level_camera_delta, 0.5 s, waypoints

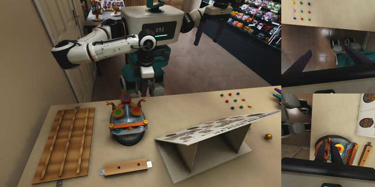R 30 451 464, 0 100 1, 16 1 -99, 18. L 377 296 726, 0 100 0, -93 0 -38, 128. Base. Camera 610, 3 70 71, 100 -4 0

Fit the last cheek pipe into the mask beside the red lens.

R574425540500500500554 L500500500 B500500500
